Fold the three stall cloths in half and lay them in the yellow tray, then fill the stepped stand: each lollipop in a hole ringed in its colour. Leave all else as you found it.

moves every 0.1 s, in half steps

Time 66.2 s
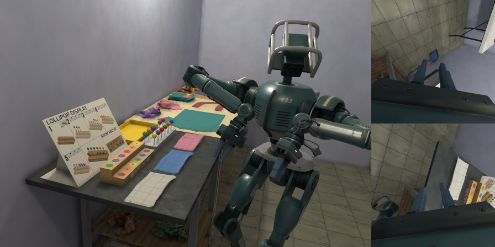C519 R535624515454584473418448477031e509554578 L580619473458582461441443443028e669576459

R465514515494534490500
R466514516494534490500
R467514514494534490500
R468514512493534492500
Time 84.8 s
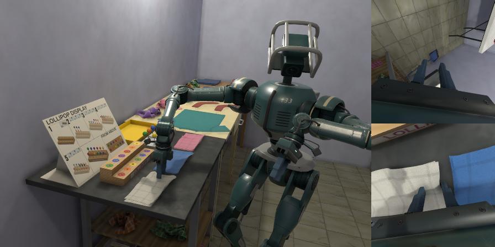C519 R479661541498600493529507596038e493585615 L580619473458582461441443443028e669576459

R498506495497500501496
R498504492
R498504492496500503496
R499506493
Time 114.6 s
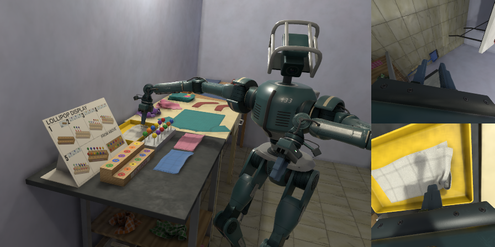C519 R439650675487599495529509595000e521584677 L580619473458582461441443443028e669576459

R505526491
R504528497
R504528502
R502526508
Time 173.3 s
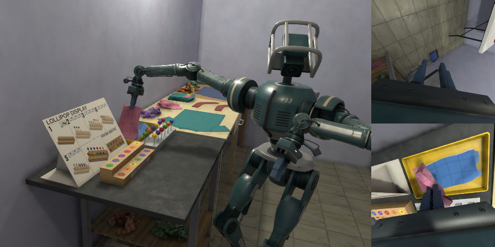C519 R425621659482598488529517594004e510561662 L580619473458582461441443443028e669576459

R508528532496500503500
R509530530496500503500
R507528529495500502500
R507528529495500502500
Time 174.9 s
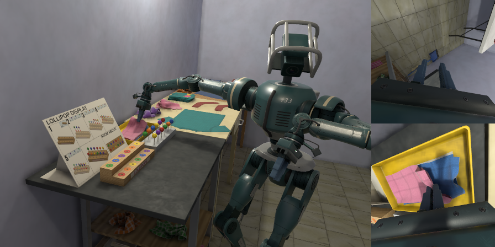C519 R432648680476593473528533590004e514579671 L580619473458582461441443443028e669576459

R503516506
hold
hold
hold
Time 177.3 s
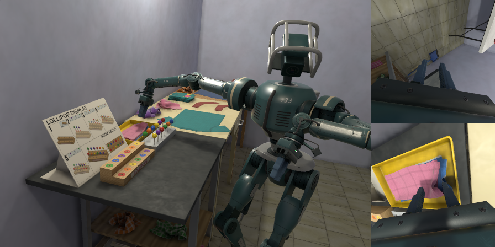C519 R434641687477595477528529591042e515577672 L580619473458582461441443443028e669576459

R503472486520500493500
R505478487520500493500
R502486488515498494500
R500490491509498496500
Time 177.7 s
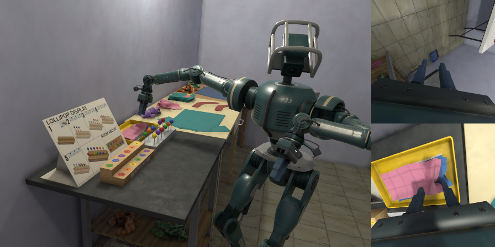C519 R435637684482598489528516595042e516567671 L580619473459582461441443443028e669576459

R500494496505500498500
R501498498
hold
hold
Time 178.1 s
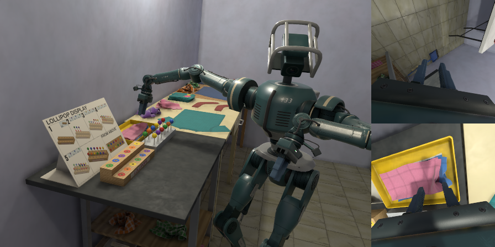C519 R435637684482598491528514595042e516565671 L580619473458582461441443443028e669576459

R499506502501500498497
R501514503504500497500
R501526503506500494497
R499530502508500493500
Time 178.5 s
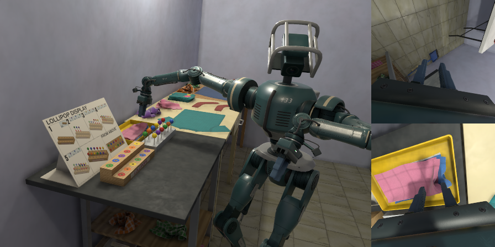C519 R435641684485599494529510595036e514568670 L580619473458582461441443443028e669576459

R499532502508500493497
R499532502507500495500
R502532505507500495497
R502532505506500497500
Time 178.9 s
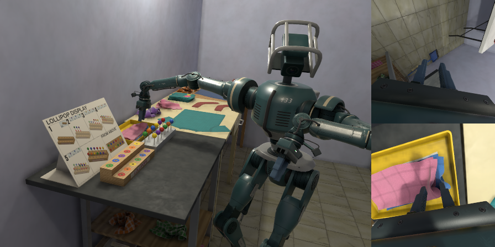C519 R435647685489599500529503596030e513575669 L580619473458582461441443443028e669576459

R501532507504500497497e493518496
R499530506503500499500e487504486
R500530504503500499497e484498484
R501526503
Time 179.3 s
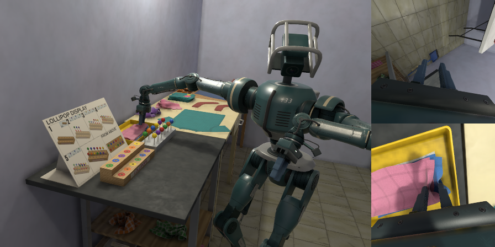C519 R435654686490599502529501596024e511577667 L580619473458582461441443443028e669576459

R501520503502500501497
R499514502
R500506500501500498497
hold
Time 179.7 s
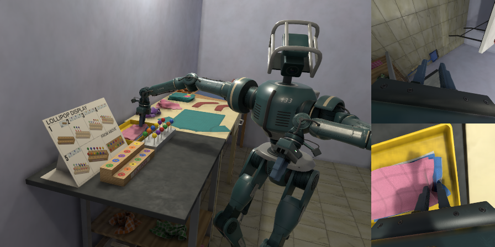C519 R435656687490600503529500596018e509577665 L580619473458582461441443443028e669576459

hold
hold
R499504502
R499510502
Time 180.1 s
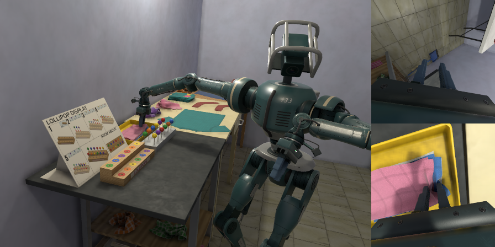C519 R435657687490600503529500596018e509577665 L580619473458582461441443443028e669576459

R501512503
R501512503
hold
hold
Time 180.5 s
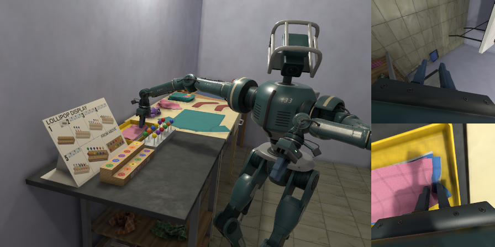C519 R435658687490600503529500596018e508578663 L580619473458582461441443443028e669576459

hold
R500502500
hold
R500502500
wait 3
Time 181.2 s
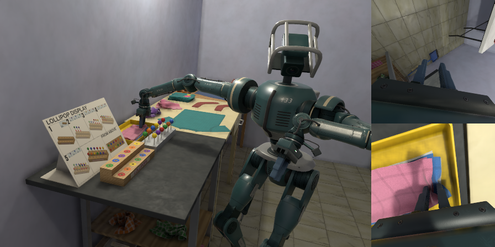C519 R435659687490600503529500596018e508578663 L580619473458582461441443443028e669576459

R500486500
R500468500500500500503
R503458499
R504456497e527514530
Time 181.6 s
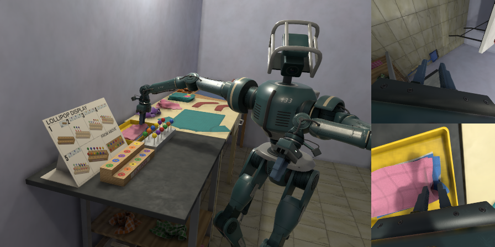C519 R436652687490600503529500596021e511577667 L580619473458582461441443443028e669576459

R506456494499500497508e525534525
R509448487498500495500e518542521
R515438481498500492507
R518440480499500490500
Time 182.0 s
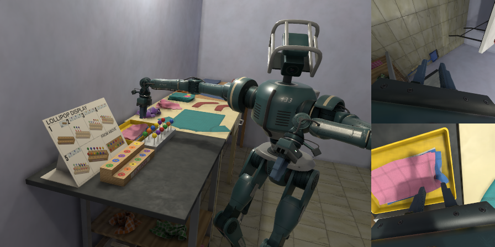C519 R438640684495600501529501596036e515584672 L580619473458582461441443443028e669576459

R516448479499500490504
R512460482499500493500
R509472487498500495500
R507486492
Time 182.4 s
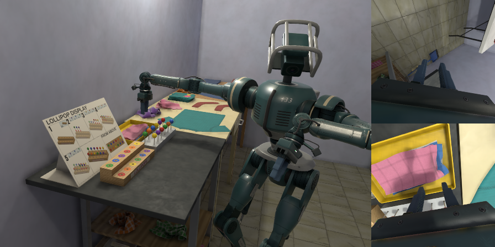C519 R440632680500600500529500596040e515583672 L580619473459582461441443443028e669576459

hold
hold
hold
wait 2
B505503499
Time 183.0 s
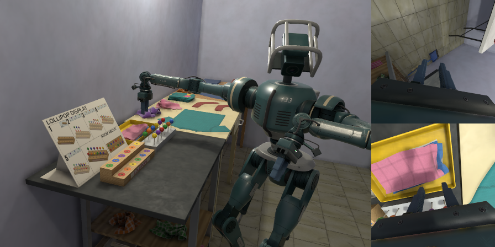C519 R440632680500600500529500596040e515583672 L580619473458582461441443443028e669576459

B513509495
B524516489
B533523485
B540528483
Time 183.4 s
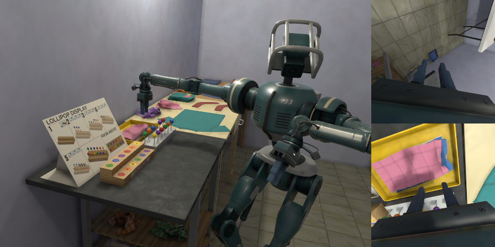C519 R441632674500600500532500595040e515583664 L574619464457582462439443445028e663576447

B544531481
B547532479
B547531479
B544529481
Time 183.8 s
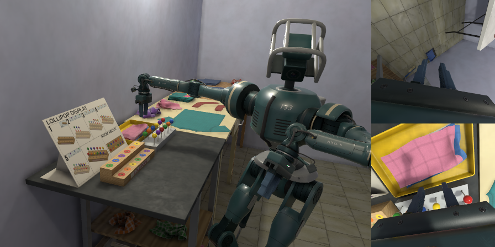C519 R441632661500600500538500593040e515583646 L561619442455582465436443449028e649576421

B538526483
B531521486
B522515490
B512509494
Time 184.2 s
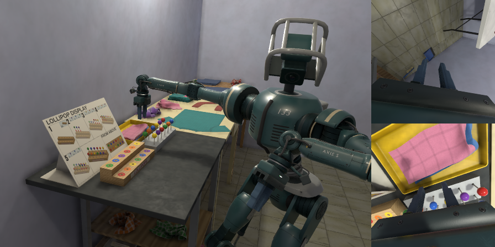C519 R441632651500600500542500591040e513583634 L551619428454582467434443452028e638576403

hold
hold
hold
hold
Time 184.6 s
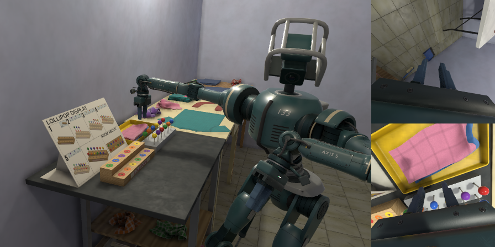C519 R441632652500600500542500591040e514583633 L551619428453582467433443452028e638576402

hold
hold
hold
hold
R499500497
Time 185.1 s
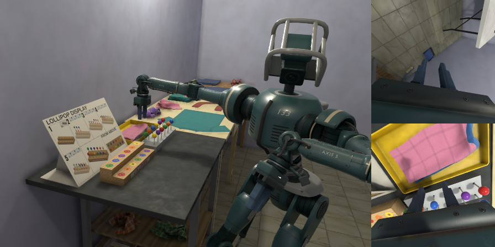C519 R441632651500600500542500591040e514583633 L551619427453582467433443452028e638576401

R497498494500498500500
R494496490500494500500
R493494487502492501500
R491494484501490503500
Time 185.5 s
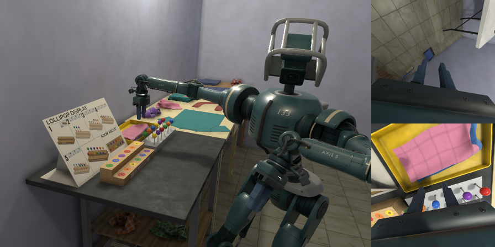C519 R440631649499600501538500593040e513582633 L551619427453582467433443452028e638576401

R489492478501490503500e497500496
R488490475502488501500e495500497 Le498500499
R489488474502486501500
R488486473502484501500
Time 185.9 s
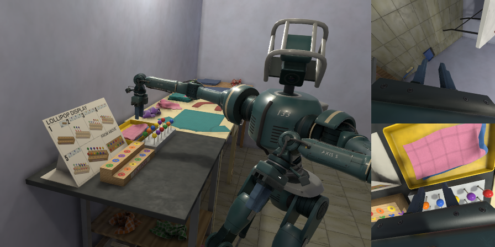C519 R437629643498600502528499596040e512582632 L551619427454582467433443452028e638576401

R489486471503482504500
R489486469503482504500
R492486468504482502500
R494482469504480502500
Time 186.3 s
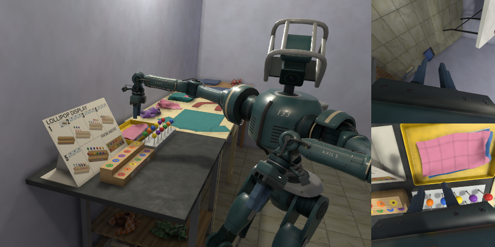C519 R435625637496600504514497599040e512579632 L551619427453582467433443452028e638576401

R494484469502480501500
R497486471502480501500
R501486473504480502500
R503488474504480502500
